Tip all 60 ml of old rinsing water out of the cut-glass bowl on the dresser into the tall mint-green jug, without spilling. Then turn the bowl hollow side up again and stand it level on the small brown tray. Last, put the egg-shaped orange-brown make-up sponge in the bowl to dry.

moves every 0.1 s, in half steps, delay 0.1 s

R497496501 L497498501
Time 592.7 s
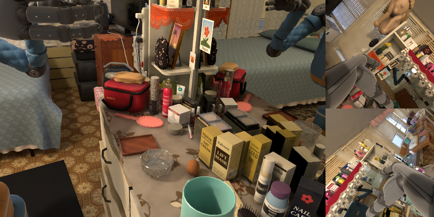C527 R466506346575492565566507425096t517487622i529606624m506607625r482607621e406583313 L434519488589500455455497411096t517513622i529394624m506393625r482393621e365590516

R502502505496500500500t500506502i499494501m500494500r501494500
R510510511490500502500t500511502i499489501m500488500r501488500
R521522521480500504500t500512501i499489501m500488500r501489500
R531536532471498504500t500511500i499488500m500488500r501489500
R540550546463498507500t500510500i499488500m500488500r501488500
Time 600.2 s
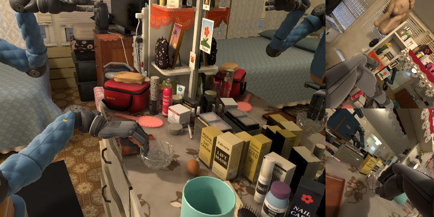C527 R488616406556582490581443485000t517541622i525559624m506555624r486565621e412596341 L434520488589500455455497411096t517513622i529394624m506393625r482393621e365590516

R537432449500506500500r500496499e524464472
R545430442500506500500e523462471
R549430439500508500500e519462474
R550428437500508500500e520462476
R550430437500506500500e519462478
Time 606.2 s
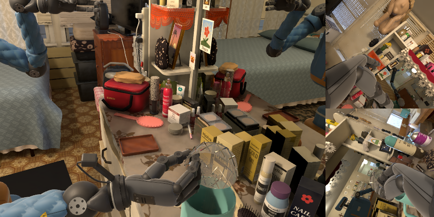C527 R515579349565473571575511435000t517541622i524558624m506553623r486561620e390602321 L434520488589500455455497411096t517513622i529394624m506393625r482393621e365590516

hold
hold
hold
Rm500492497
hold
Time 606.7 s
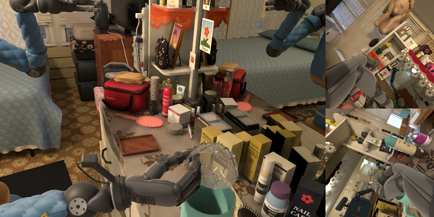C527 R515579349565472571575511435000t517541622i524558624m506553623r486561620e390602322 L434520488589500455455497411096t517513622i529394624m506393625r482393621e365590516

hold
hold
hold
R497494505495500502500
R500492509487498505500
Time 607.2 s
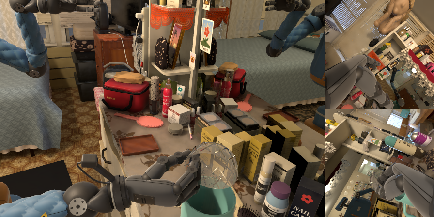C527 R515579349565473571575511435000t516541622i524558624m506553623r486561620e390602322 L434520488589500455455497411096t517513622i529394624m506393625r482393621e365590516

R502490514477498507500
R504488520469500510500
R504488524459500512500
R505488527451500514500e534422443
R506490529448500517500e541410446
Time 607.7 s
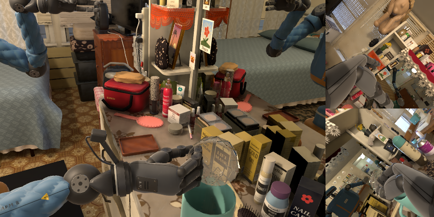C527 R517579354566501575575500434000t516541622i524558624m506553623r486561620e393593313 L434520488589500455455497411096t517513622i529394624m506393625r482393621e365590516

R507492528448502517500
R505496527448502517500
R503494526446502516500
R502494523446502516500t505529485r500499500
R501492525448500515500
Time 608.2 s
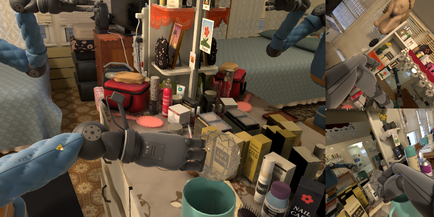C527 R519580362562552558576478439000t517541622i524558624m506553624r486561620e407570305 L434520488589500455455497411096t517513622i529394624m506393625r482393621e365590516

R497488530451500514500
R488484539455500512500
R479482550463498509500
R469482561470498508500
R458488569475496506500e530502539
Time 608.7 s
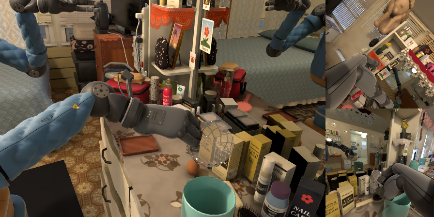C527 R517579371555576535579466449000t517541622i524558624m506554624r486562621e414567311 L434520488589500455455497411096t517513622i529394624m506393625r482393621e365590516

R450498578480494504500r500497499e526508539
R446514581483494503500e521520543
R445528583484496501500e518528551
R445536583486496502500e516530554
R445542583486494502500e515530558
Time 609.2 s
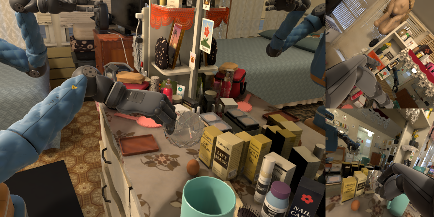C527 R502585394550584522583461460000t517541622i524558624m506554624r486562621e422573325 L434519488589500455455497411096t517513622i529394624m506393625r482393621e365590516

R445544583485494504500e513532561
R445542583485494504500e512530568
R445542583484494501500e510528571
R444542582484494501500e507528574
R444544582485496504500e503526579
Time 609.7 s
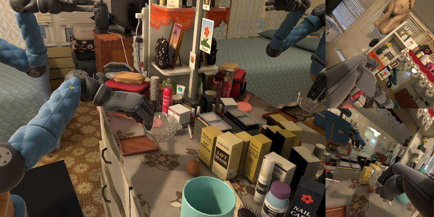C527 R489597415547588512586458470000t517541622i524558624m506554624r486562621e424580339 L434520488590500455455497411096t517513622i529394624m506393625r482393621e365590516

R446544581485496504500e500524580
R447542579486494502500e495522580
R450544574486494502500e491520575
R457544564488496503500e486516566
R465544550490496502500e486516553
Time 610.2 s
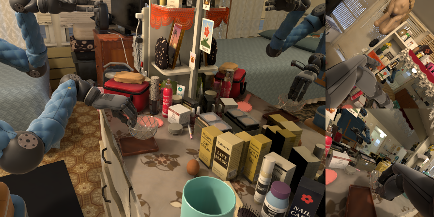C527 R475610436543590502588458480000t517541622i524558624m506554624r486562621e424586360 L434520488589500455455497411096t517513622i529394624m506393625r482393621e365590516

R476540533e487514536
R484534519497498501500
R492522507
R496512500
R499504497
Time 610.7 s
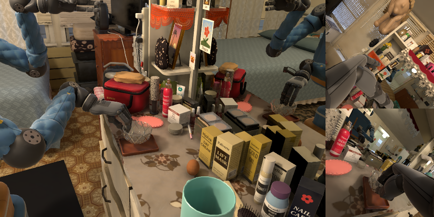C527 R470621443542591499589458483000t517541622i524558624m506554624r486562621e420590369 L434520489589500455455497411096t517513622i529394624m506393625r482393621e365590516

hold
hold
hold
hold
hold
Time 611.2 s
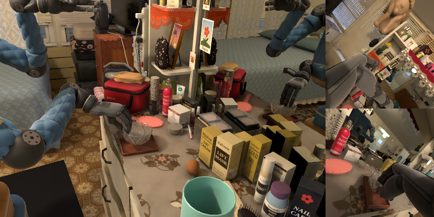C527 R470621443542591499589458483000t517541622i524558624m506554624r486562621e420590369 L434520489589500455455497411096t517513622i529394624m506393625r482393621e365590516

R499496497
R500496496
Rt506528486r500496499
hold
hold
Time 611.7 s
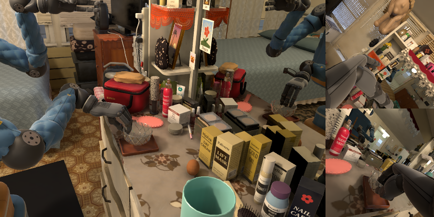C527 R471621442542591499589458483000t517541622i524558624m506554624r486562621e420590368 L434520488589500455455497411096t517513622i529394624m506393625r482393621e365590516

R497498501499502497500
R497502501500502496500
R496504498500500496500
R499506497501500494500
R498506499499500493500
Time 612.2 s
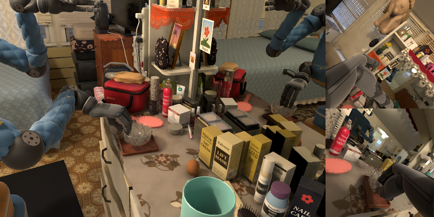C527 R471622442544590499588456482000t517541622i524558624m506554624r486562621e420591369 L434520489589500455455497411096t517513622i529394624m506393625r482393621e365590516

R498506499499500493500t505528486r500495498
R498504499501502494500
R496494498500500500500
hold
hold
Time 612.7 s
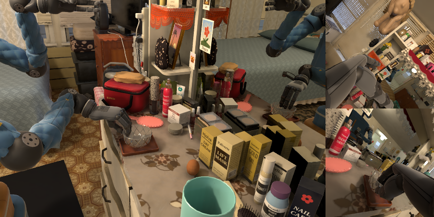C527 R471623442547588498587454482000t517541622i524558624m506553624r486561621e419592369 L434520489589500455455497411096t517513622i529394624m506393625r482393621e365590516

R498496499
hold
hold
R498496499502502496500
R498500499
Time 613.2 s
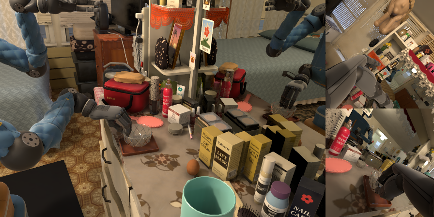C527 R471623442547588498586453482000t517541622i524558624m506553624r486561621e419592369 L434520489589500455455497411096t517513622i529394624m506393625r482393621e365590516

R498504499
R498504499499500497500
R498504499
R498506499501500498500
R498506499
